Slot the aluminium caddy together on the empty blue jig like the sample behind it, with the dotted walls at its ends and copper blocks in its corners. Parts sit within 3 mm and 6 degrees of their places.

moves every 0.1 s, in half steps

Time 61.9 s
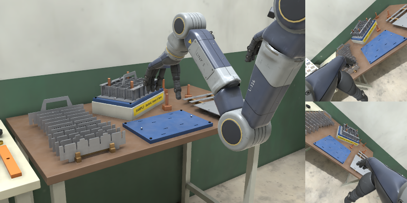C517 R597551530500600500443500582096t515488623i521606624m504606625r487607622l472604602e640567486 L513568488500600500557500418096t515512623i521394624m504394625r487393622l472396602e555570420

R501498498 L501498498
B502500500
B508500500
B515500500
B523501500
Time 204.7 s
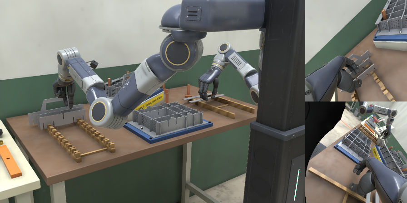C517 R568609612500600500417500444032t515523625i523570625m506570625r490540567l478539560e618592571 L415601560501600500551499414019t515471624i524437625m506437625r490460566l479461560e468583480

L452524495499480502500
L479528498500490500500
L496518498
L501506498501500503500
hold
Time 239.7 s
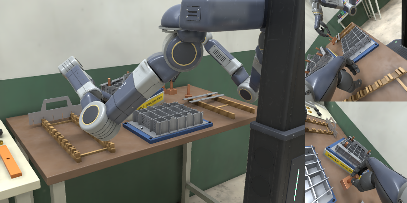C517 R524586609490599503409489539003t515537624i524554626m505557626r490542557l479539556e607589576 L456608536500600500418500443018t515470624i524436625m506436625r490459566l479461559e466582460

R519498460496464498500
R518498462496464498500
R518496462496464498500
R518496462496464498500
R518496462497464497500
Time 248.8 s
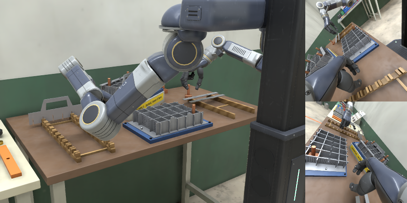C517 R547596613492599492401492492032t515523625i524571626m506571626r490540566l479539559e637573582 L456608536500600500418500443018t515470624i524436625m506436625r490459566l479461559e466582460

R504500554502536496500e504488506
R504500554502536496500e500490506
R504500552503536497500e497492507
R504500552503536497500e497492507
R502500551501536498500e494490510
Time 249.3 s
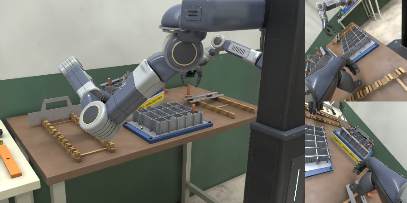C517 R548596627494600496403495522032t515523625i524571626m506571626r490540566l479539559e637570584 L456608536500600500418500443018t515470624i524436625m506436625r490459566l479461559e466582460

R502500551501536498500
R504500552502536496500
R504498554502536496500
R504500554502536496500
R504500552502536496500
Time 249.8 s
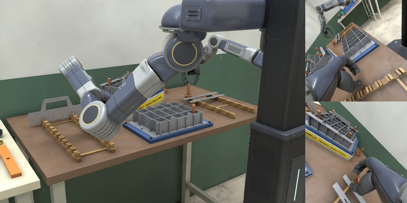C517 R548596642495600497416497554032t515523625i524571626m506571626r490540566l479539559e634567587 L456608536500600500418500443018t515470624i524436625m506436625r490459566l479461559e466582460

R504498552502536496500
R502500551502536496500
R504500554502536496500e475478518
R504500554502536496500e473476519
R504502552502536496500
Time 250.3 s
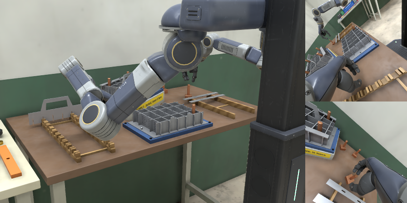C517 R549597659498600499442500581032t515523625i524571626m506571626r490540566l479539559e628562592 L456608536500600500418500443018t515470624i524436625m506436625r490459566l479461559e466582460

R504506547503534497500
R502514531503524499500
R502522516501512498500
R502518505
hold
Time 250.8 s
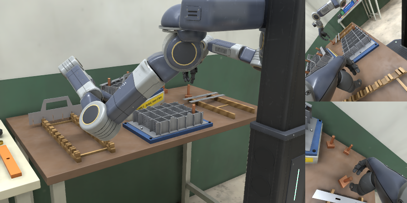C517 R550601667500600500458500591032t515523625i524571626m506571626r490540566l479539559e622561594 L456608536500600500418500443018t515470624i524436625m506436625r490459566l479461559e466582460

hold
hold
hold
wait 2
R501514498t500506500i500494500m500494500
R499530497
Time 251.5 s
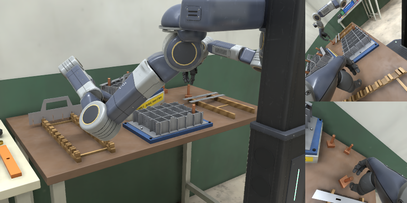C517 R550603667500600500457500590027t515526625i524568626m506568626r490540566l479539559e622562593 L456608536500600500418500443018t515470624i524436625m506436625r490459566l479461559e466582460

R499536497t500506500i500494500m500494500
R498532499t500505500i500494500m500494500
R501520498t500505500i500494500m500494500
Rt500505500i500494500m500494500
Rt500505500i500493500m500494500
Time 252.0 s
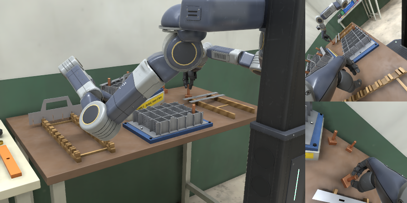C517 R549609667500600500457500590010t515533625i524559626m506559626r490540566l479539559e621565592 L456608536500600500418500443018t515470624i524436625m506436625r490459566l479461559e466582460

R501498498t500506500i500494500m500494500
Rt500501499i500493499m500494499
Rt500504499i499497499m500498499
Rt501512496i498494498m500496497r500500499
Rt502521493i497492497m500493496r500500497l500500497
Rt503525490i497489495m499490495l501500497
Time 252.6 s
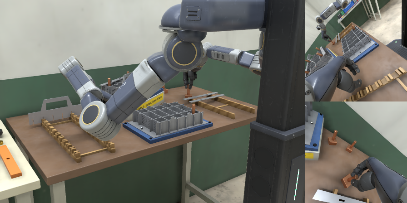C517 R549609667500600500457500590005t515535625i524555626m506555625r490540564l478539558e621565592 L456608536500600500418500443018t515470624i524436625m506436625r490459566l479461559e466582460

Rr500500497
Ri497488495m499489495r500500497l501501498
Ri497487495l501501498
Rr500500497l500500498
Rm500491495r500500497l500500498
hold
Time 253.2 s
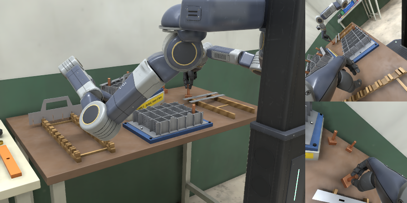C517 R549609667500600500457500590003t515537624i524556626m505554625r490540559l479540554e621565592 L456608536500600500418500443018t515470624i524436625m506436625r490459566l479461559e466582460

Rr500501498l500501498
hold
hold
R499496497r499501499l500501499
hold
hold
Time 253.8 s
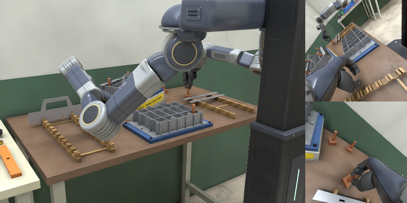C517 R549609667500600500457500590003t515537624i524556626m505554625r490542557l478542551e621565592 L456608536500600500418500443018t515470624i524436625m506436625r490459566l479461559e466582460

Ri497486494r500501499
Ri497488495l501499503
Rt502522492
Ri496489496
Rt502521492l501499502
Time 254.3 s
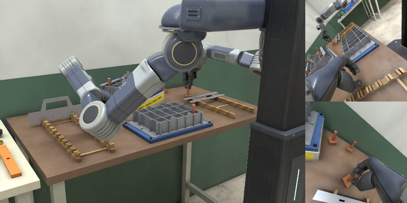C517 R549609667500600500457500590003t515537624i525556626m505554625r490542556l479541554e621565592 L456608536500600500418500443018t515470624i524436625m506436625r490459566l479461559e466582460

hold
R503498499i497489496m500492496l501499502
hold
hold
R501498498
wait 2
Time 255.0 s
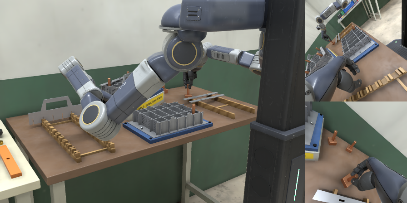C517 R549609667500600500457500590003t515538624i525557626m505554625r490542556l479540556e621565592 L456608536500600500418500443018t515470624i524436625m506436625r490459566l479461559e466582460

R501494498
R501488498
R501472498e501484507
R502456496e504476510
R500440494
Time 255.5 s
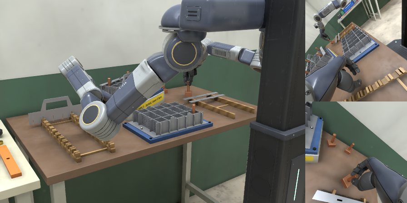C517 R549603667500600500457500591003t515538624i525557626m505554625r490542556l479540556e622562593 L456608536500600500418500443018t515470624i524436625m506436625r490459566l479461559e466582460

R498426488
R493422475499496502500
R489430459499494502500
R484444441497492501500e509484504
R479458426497488501500e511490500
